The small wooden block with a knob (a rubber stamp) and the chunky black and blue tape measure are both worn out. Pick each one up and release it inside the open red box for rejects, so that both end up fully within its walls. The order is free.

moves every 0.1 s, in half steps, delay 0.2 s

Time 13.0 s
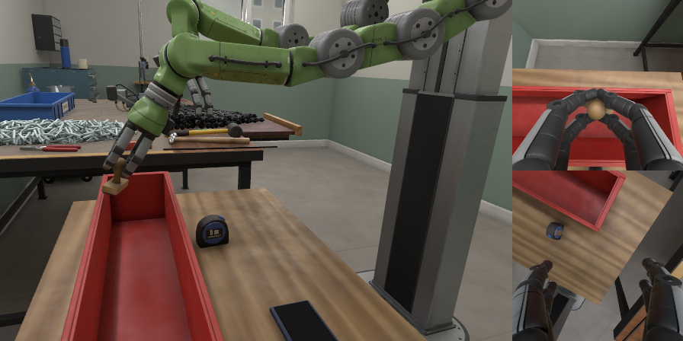C517 R453533478501599488426509566126t518426647i518574647m482574647r482426647e522485518 L432553413450585483468500595000t518504646i518494646m482494646r482505645e540495438

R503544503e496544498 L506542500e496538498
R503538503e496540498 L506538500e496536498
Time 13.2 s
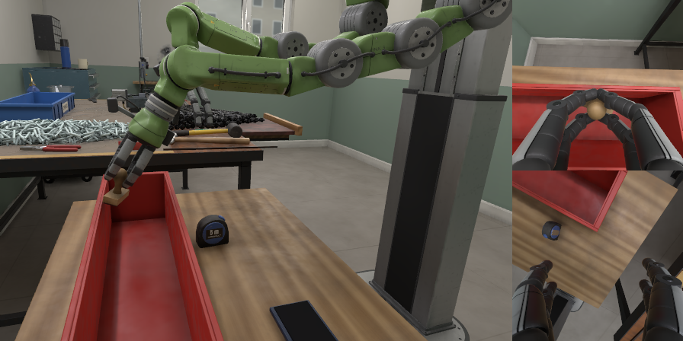C517 R453540478501599488426509566126t518426647i518574647m482574647r482426647e522490518 L432559413450585483468500595000t518504646i518494646m482494646r482505645e540499438

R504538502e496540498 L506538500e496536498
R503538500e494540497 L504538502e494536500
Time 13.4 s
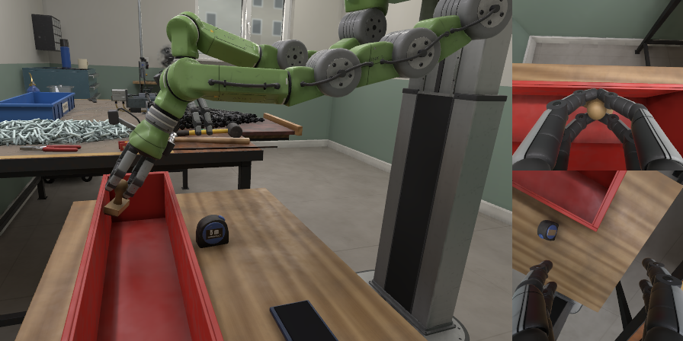C517 R453544478501599488426509566126t518426647i518574647m482574647r482426647e522495518 L432564413450585483468500595000t518504646i518494646m482494646r482505645e540504438

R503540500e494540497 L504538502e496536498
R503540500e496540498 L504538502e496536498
